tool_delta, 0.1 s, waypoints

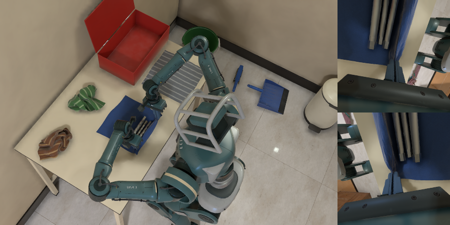R 62 1708 888, 20 95 -22, -84 29 47, 2. L -42 1709 714, 29 96 -4, 83 -27 -48, 2. Base. Camera 1758, 6 88 47, 100 -7 0

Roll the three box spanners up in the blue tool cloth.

R502515489516500501498 L501486490484499498499 B500501500
